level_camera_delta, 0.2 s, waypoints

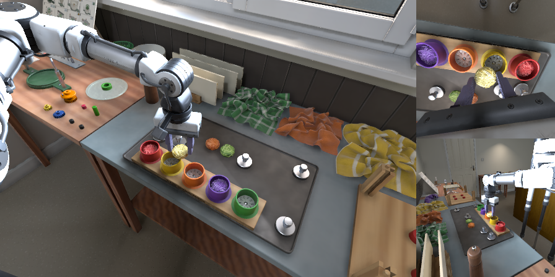R -62 473 420, 0 100 0, -99 0 16, 47. Base. Camera 568, 3 72 70, 100 -4 0

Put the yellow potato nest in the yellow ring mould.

R476502492500500501499 B500500500
